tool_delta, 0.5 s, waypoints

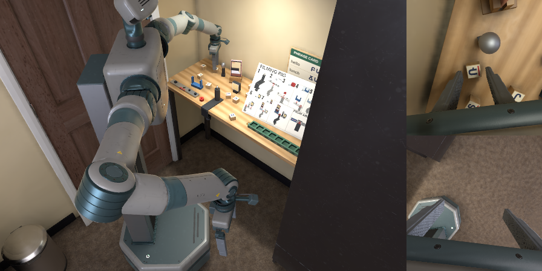R 43 964 522, 8 100 -2, -27 0 -96, 128. L 37 1198 1904, 0 100 0, -28 0 -96, 50. Base. Camera 1249, -3 70 71, 100 4 0

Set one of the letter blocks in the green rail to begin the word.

R500500500500500500500 L500499523500500500460 B500500500
